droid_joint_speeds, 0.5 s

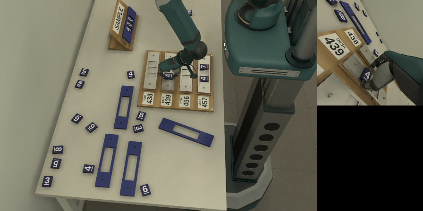R joints 17 86 128 -73 -23, 345 -85 818, 1 -25 -97, 100 2 0, 23, tips 15 19 124, 15 71 125, 7 44 67. Torso joints 868. Base. Camera 294 917 1989, 5 -58 -81, -100 -10 0

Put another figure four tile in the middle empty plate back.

[-0.05, -0.09, 0.09, 0.01, 0.02, 0.55, 0.001, -0.031, 0.000, 0.000, 0.039, -0.001, 0.000, -0.002, 0.009, 0.000, 0.000, 0.000, 0.000]
